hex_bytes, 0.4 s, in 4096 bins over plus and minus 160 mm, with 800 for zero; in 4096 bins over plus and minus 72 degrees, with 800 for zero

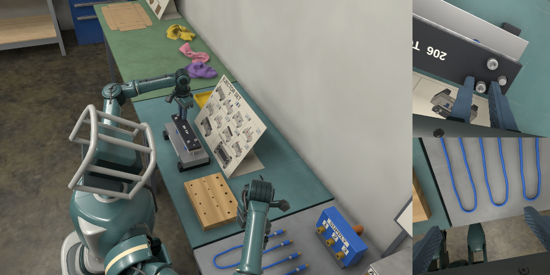R 173 893 532, 0 100 0, 40 0 -92, 110. L -64 993 1212, 0 100 0, -55 0 84, 20. Base. Camera 1140, 3 68 73, 100 -5 0

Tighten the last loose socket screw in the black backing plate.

8008008008008008000008008067FE8037FC2D0D0B800800800
